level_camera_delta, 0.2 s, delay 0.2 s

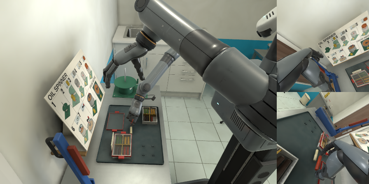R -16 801 789, -35 94 -1, -17 -8 -98, 34, tips 17 11 124, 26 78 125, 6 44 73, -13 40 65. L -35 322 516, 0 100 0, 98 0 18, 96, tips 17 13 122, 29 -106 123, 6 -107 125, -18 -107 121. Camera 859, 2 59 81, 100 -3 0

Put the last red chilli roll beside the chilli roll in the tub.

R574497527500499500498t500502500i500499500m500500500r500500500 L500500500500500500500
